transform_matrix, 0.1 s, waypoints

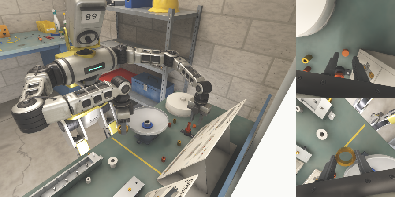R 382 -76 140, 0 1 -100, -81 58 0, 46. L 553 301 48, 0 0 -100, 100 2 0, 34. Base. Camera 824 -459 668, -53 65 -54, 76 65 4
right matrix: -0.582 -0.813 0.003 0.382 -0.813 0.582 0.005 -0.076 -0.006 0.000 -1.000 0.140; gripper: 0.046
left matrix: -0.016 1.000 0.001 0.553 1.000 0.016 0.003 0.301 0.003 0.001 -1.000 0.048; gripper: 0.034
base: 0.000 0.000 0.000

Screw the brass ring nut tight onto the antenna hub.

right matrix: -0.593 -0.805 0.001 0.393 -0.805 0.593 0.003 -0.008 -0.003 0.001 -1.000 0.161; gripper: 0.036
left matrix: -0.015 1.000 0.001 0.552 1.000 0.015 0.002 0.301 0.001 0.001 -1.000 0.048
base: -0.001 0.000 0.000
